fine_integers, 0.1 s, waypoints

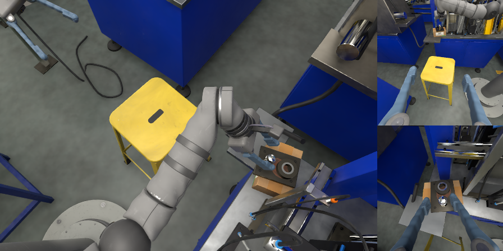R 729 -303 866, 31 -58 -75, -88 -47 0, 54. L 535 330 966, 26 -80 -55, -96 -18 -20, 124. Camera 434 -286 1541, 27 27 -92, 71 -71 0
72920,-30334,86571,22626,-13579,8502,5396,53506,32969,96565,17715,-16417,11399,12400

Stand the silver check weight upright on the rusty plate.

72451,-25933,90471,22599,-13557,8466,5396,53493,32984,96568,17711,-16413,11402,12400
